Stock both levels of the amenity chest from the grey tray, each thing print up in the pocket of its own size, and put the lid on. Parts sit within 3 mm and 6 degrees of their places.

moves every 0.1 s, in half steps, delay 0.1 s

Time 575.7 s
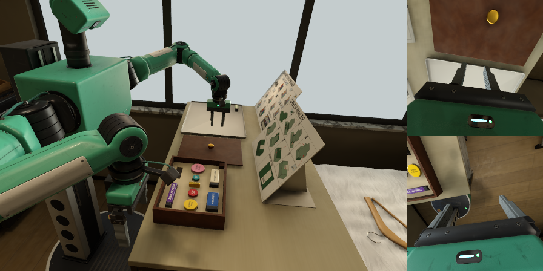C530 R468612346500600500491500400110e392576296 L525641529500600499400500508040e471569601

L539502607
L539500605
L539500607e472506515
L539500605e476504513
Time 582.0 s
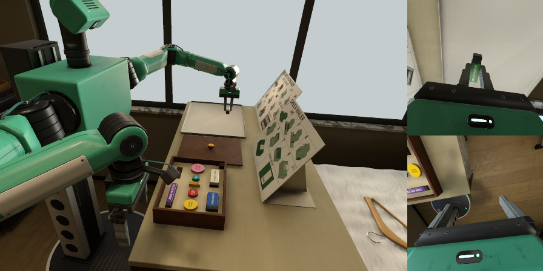C530 R468612346499600500491500400110e392576296 L539642573500600500400500508021e455575611

L454494395500500500500e514492494
L456494397e522488489
L456494397e526484487
L454494399
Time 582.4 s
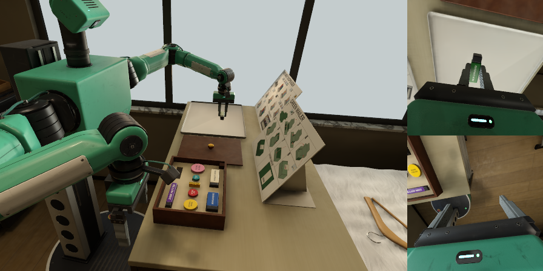C530 R468612346499600500491500400110e392576296 L530642551500600500400500508021e458573609

L456492399
L456494399
L456494397
L456494399e555478465
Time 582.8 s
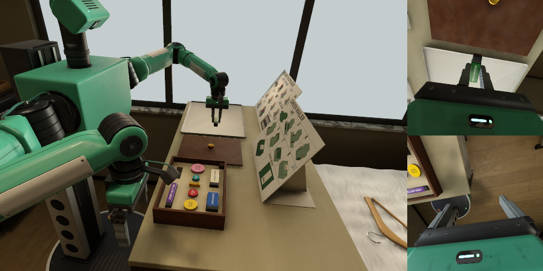C530 R468612346500600500491500400110e392576296 L520640529500600500400500508021e467570604

L456494401e559476459
L454494399e567478446
L454494399e569480440
L456494399e570480432
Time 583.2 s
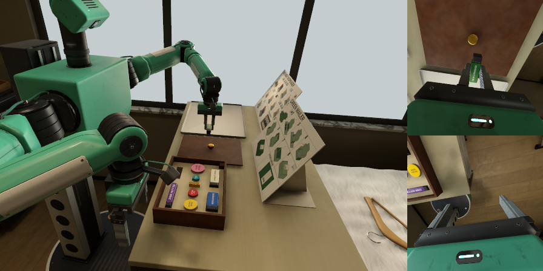C530 R468612346499600500491500400110e392575296 L511639507500600500400500508021e481565593

L456494399e570480424
L456492401e568480416
L456492401500502498500e566480410
L456494399e566482398
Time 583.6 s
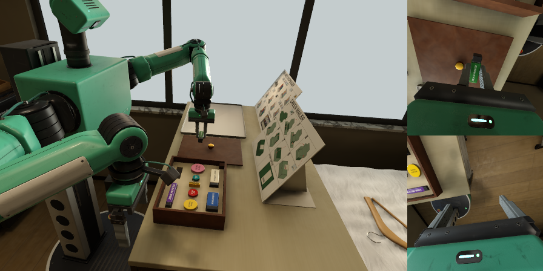C530 R468612346500600500491500400110e392576296 L501638485500600500400500509021e496560575

L456494399e560486395
L458494401e551488393
L456496401e545494389
L456496401e537492385
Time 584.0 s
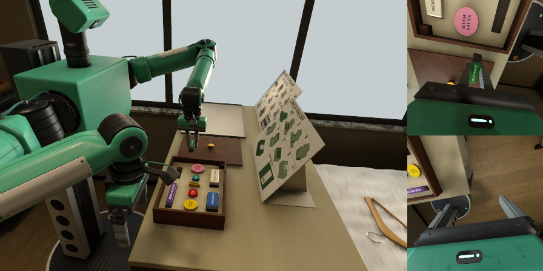C530 R468612346499600500491500400110e392575296 L492637463500600500400500509021e507557551

L456498403e529494385
L460502413e522500397
L466506427e514506410
L477512451
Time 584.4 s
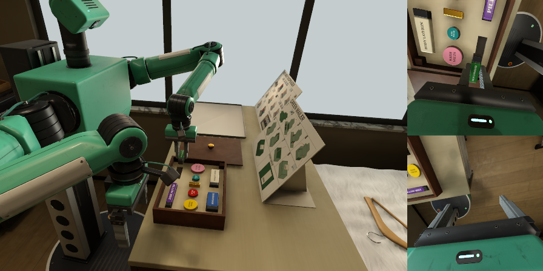C530 R468612346500600500491500400110e392575296 L484638444500600501400500509021e512557529

L487514470
L494508488
hold
hold
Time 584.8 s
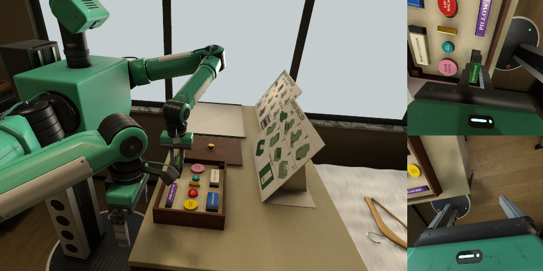C530 R468612346500600500491500400110e392575296 L482640440500600500400500509021e513558523

hold
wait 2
L500500506
hold
hold
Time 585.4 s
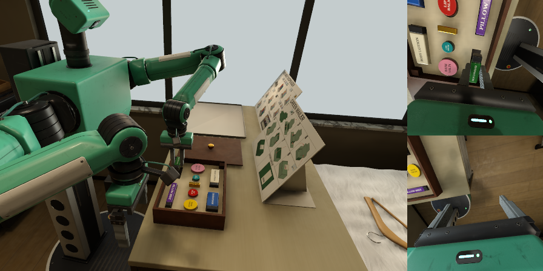C530 R468612346500600500491500400110e392575296 L482640440500600500400500509021e513558524

hold
L500522502
L500544504498500502500
L500546504
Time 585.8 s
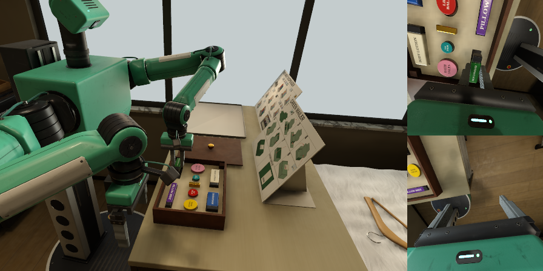C530 R468612346500600500491500400110e392575296 L482643440500600500400500509021e513559524

L500530502
L498520502
L498514502
hold
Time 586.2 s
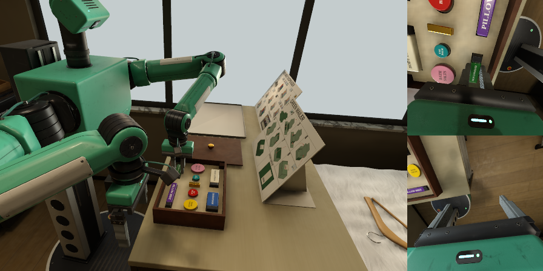C530 R468612346500600500491500400110e392575296 L482650440499600499400499509021e514565523

hold
L498500502500500500510
L498500502500500500505
hold
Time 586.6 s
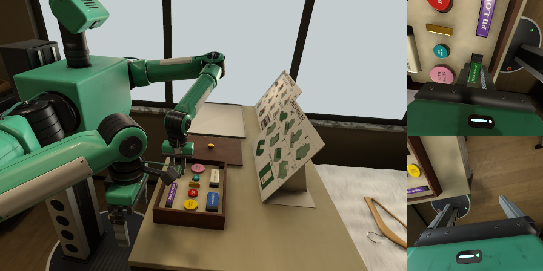C530 R468612346500600500491500400110e392576296 L482651440499600499400499509026e514565523

hold
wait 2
L498474502
L502450508
L519446538e489464548
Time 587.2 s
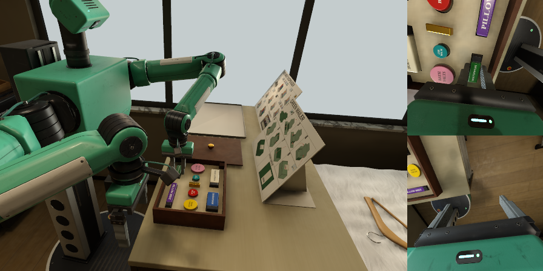C530 R468612346499600500491500400110e392575296 L483647440499600499400499509026e514562525

L536456569
L548474591
L552490597500500500524
L552500597
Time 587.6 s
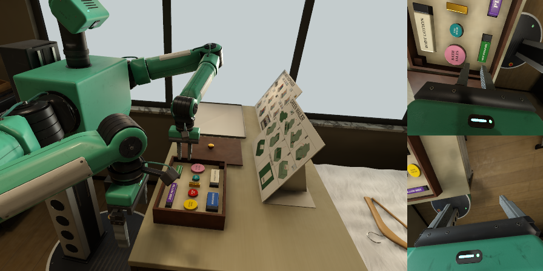C530 R468612346500600500491500400110e392575296 L491640455499600499400499509026e509559547

L552502597e462502601
L552504597502498500500
L552504597
L554508597
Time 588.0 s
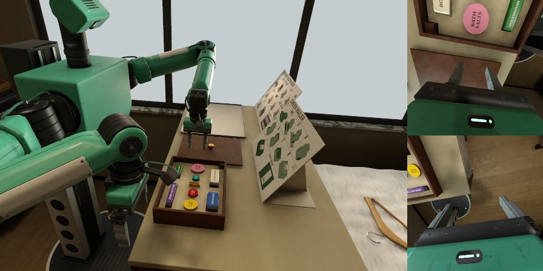C530 R468612346500600501491501400110e392576296 L503641475499600499400499509050e500561568

L552510595500500498500
L546514585
L538516571e465510547
L527516547
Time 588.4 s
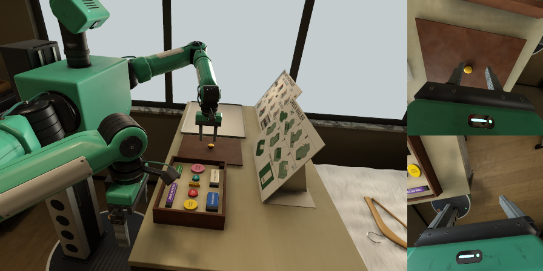C530 R468612346500600500491500400110e392575296 L514644494500600499400500508050e491565583

L515516528502498498500
L506510514
hold
L498498500500500500500
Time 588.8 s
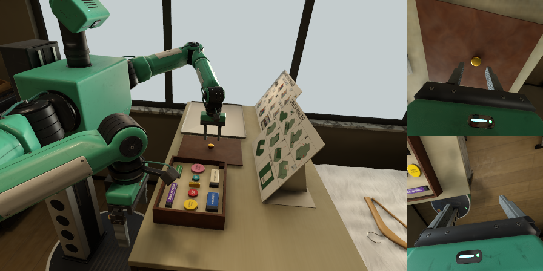C530 R468612346500600500491500400110e392575296 L517646500500600500400500508050e489566585

hold
L498502500500500500492
L496514500
L494528498498500502500
L494534498
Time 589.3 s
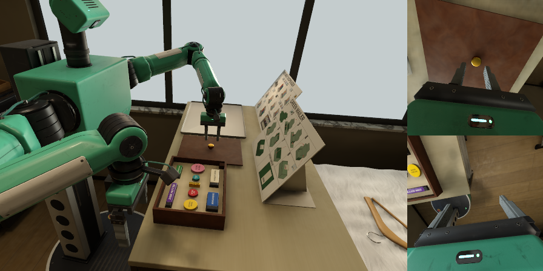C530 R468612346500600500491500400110e392575296 L516649499500600500400500508042e490567585

L496534500
L498532500
L498528502
L498516502
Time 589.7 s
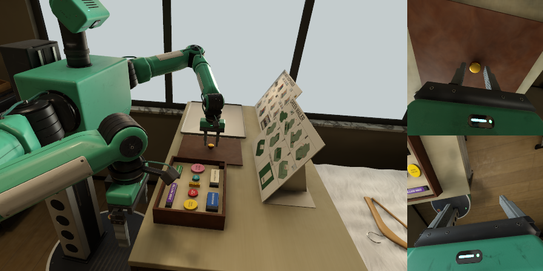C530 R468612346500600500491500400110e392575296 L516655499499600499400499508042e491570584

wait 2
L498498500500500500460
L498500500500500500460
L500500502500500500460
hold
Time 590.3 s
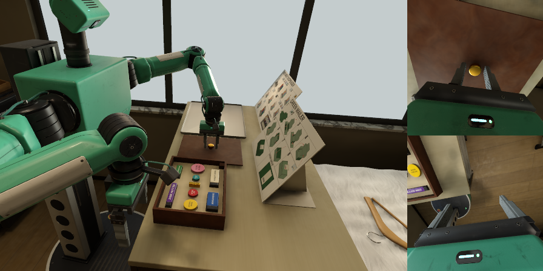C530 R468612346500600500491500400110e392575296 L516658499499600499400499508042e491571584

hold
L498498500500500500464
hold
hold
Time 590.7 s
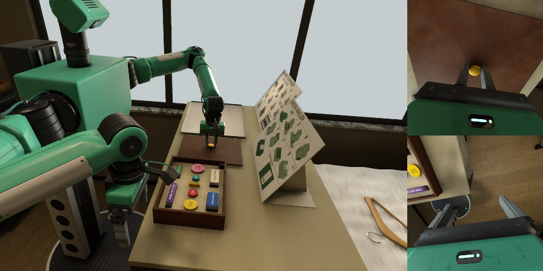C530 R468612346500600500491500400110e392575296 L516658499499600499400499508027e491571584

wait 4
L498498500
hold
hold
L496480500
L496460500500502498500
L498438498500508498500e492468504
L496426496500518500500
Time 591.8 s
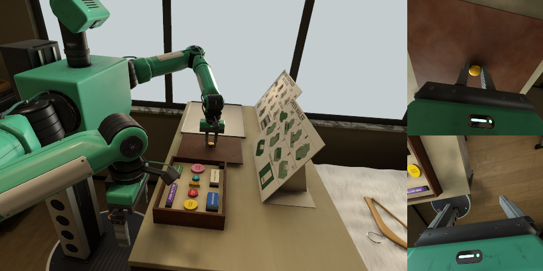C530 R468612346499600500491500400110e392575296 L516654499500600499400500508027e490570584

L494424482500528500500
L491432468500534500500
L487454448500536500500
L484476434500538500500
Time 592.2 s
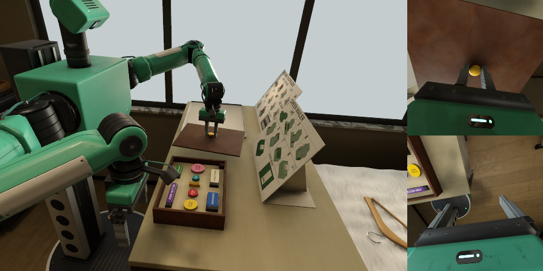C530 R468612346500600500491500400110e392576296 L515638494499600499405500530027e492562581

L482490426502538500500e546484431
L482494426500538500500e542486431
L480496426500538498500e540494429
L480498428500538498500e536494431
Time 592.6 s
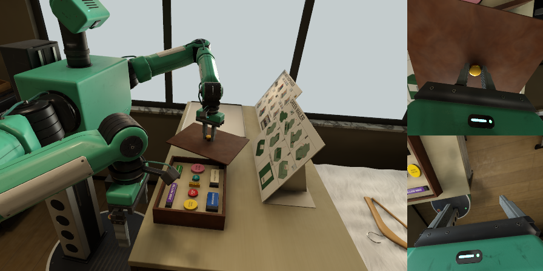C530 R468612346499600500491500400110e392575296 L511636478499600500417499556027e501559566

L482498426500538500500e534494429
L484496426500538500500e532498425
L482496426500538500500e528500427
L482498426498536500500e524502425
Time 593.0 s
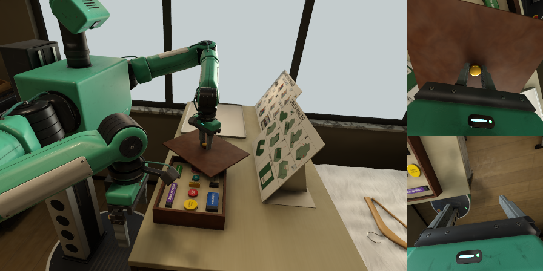C530 R468612346500600500491500400110e392575296 L508636462500600500437499577027e508558550

L482498428498536500500e520502425
L482496428500538498500
L480498428500538498500
L482498426500536500500
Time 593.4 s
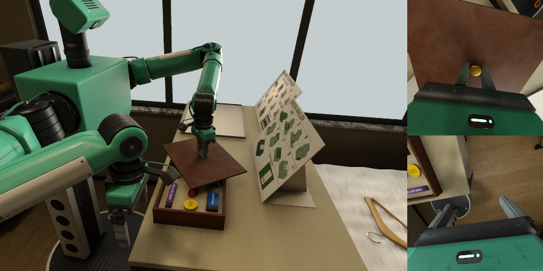C530 R468612346500600500491500400110e392576296 L504637446500600500461500592027e512559534

L482498426500538500500
L482500430500538500500
L485500438498538500500
L487498446498536500500
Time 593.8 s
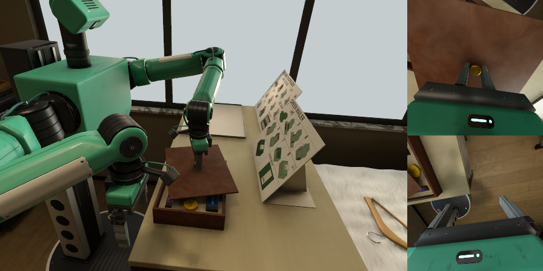C530 R468612346500600500491500400110e392576296 L500637430500600500488500599027e514561518

L489498460500528498500
L491498474500520498500
L494496488500512500500
L498496498
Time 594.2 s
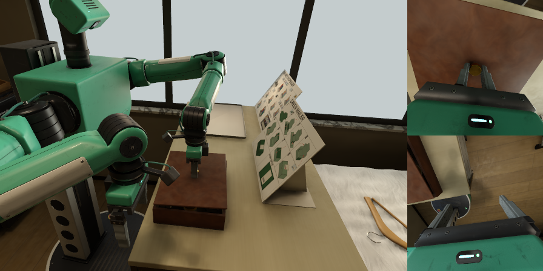C530 R468612346500600500491500400110e392576296 L499638422500600500508500600027e513562512

hold
hold
hold
hold
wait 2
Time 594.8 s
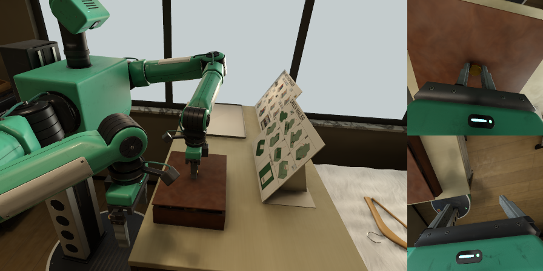C530 R468612346500600500491500400110e392576296 L499638421500600500509500600027e514562512

hold
L500502504498500500500
L500506506498500502500
L500510506e500502500
L500508502e500500494
L498508502
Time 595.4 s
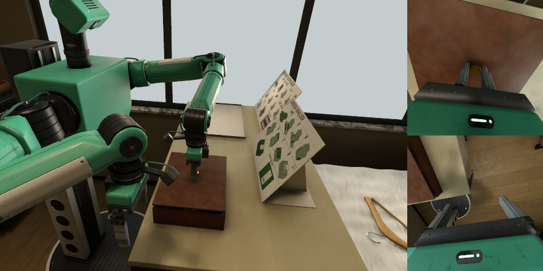C530 R468612346499600500491500400110e392576296 L499640422499600499509501600027e514563512

L498508502
L498508502
L498506502
hold
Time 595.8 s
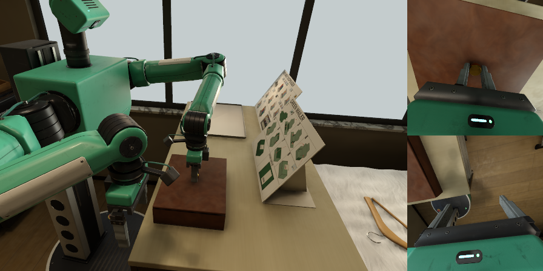C530 R468612346500600500491500400110e392575296 L499642422499600499509501600027e514564512

L498498502
hold
hold
L498500502500500500510
hold
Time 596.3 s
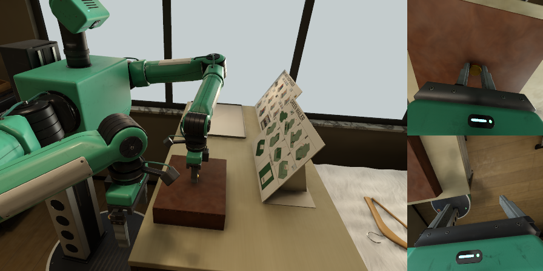C530 R468612346500600500491500400110e392575296 L499643422499600499509501600027e514565512

hold
hold
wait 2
L498474502500500500540
L496448502500500500540
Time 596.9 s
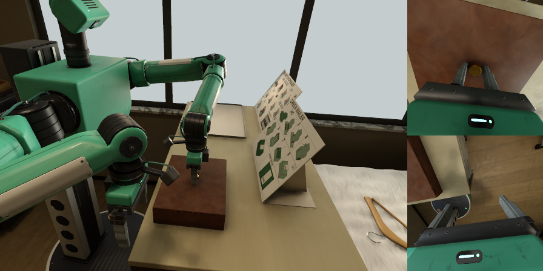C530 R468612346500600500491500400110e392575296 L499642422499600500509500600047e514564512

L484422504498500498540
L468412505500500500533
L448414505500500500500
L430428508
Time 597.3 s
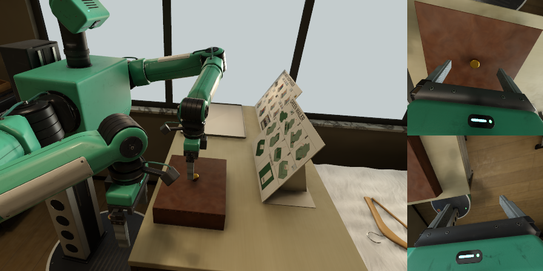C530 R468612346500600500491500400110e392575296 L495626422499600499509501600110e512555513

L424450508e488460490
L430468508
L446480505
L462488505
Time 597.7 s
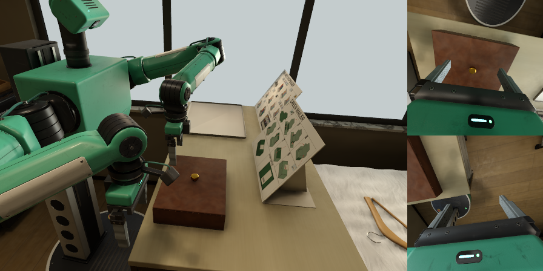C530 R468612346500600501491500400110e392575296 L480616423500600499509501600110e510548511

L480494504
hold
hold
hold
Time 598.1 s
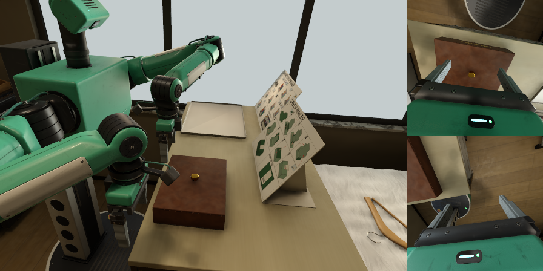C530 R468612346500600500491500400110e392575296 L477615424499600499509501600110e509547511

hold
hold
hold
hold
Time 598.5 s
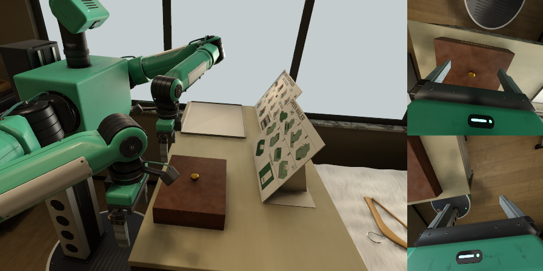C530 R468612346500600500491500400110e392575296 L477615424499600499509501600110e509547511

hold
hold
hold
hold
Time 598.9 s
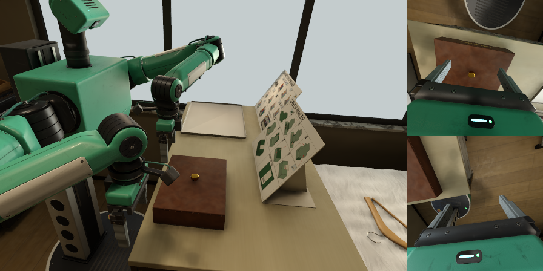C530 R468612346500600500491500400110e392575296 L477615424499600499509501600110e509547511

done
